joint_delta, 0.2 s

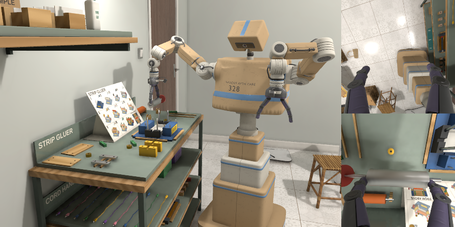R joints 30 129 -38 117 -70 28 88, 171 -575 972, 0 0 -100, 98 22 0, 126, tips 0 -76 145, 0 74 146. L joints 125 27 -106 101 -84 28 -109, 391 219 995, 0 0 -100, 0 -100 0, 126, tips 0 75 146, 0 -74 147. Torso joints 444. Base. Camera 1801 463 1354, -85 -48 -24, -49 87 -1

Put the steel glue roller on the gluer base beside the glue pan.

R410488619515512516589493t500546506i500432499 L498501500501501499501500 T501 B500500500
